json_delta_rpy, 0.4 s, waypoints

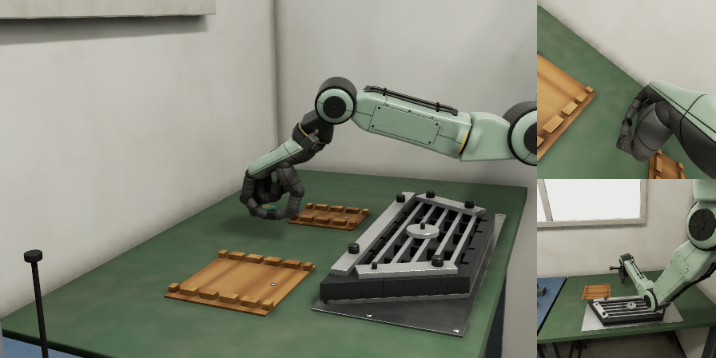R 744 103 45, 1 0 -100, 99 -13 1, 3, tips 22 39 128, 24 70 131, 8 53 79, -13 49 71. Base. Camera 387 1175 417, 31 -92 -25, -95 -31 -4

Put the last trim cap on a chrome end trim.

{"arm": {"position": {"x": -77.2, "y": 68.5, "z": 23.9}, "rotation": {"roll": -0.1, "pitch": 0.3, "yaw": 0.1}, "grip": 0.00, "thumb": {"thumb_x": 1.1, "thumb_y": 8.0, "thumb_z": -3.2}, "index": {"index_x": 1.3, "index_y": -7.7, "index_z": -3.6}, "middle": {"middle_x": 0.0, "middle_y": 1.0, "middle_z": -2.6}, "ring": {"ring_x": 0.0, "ring_y": 0.8, "ring_z": -2.3}}}
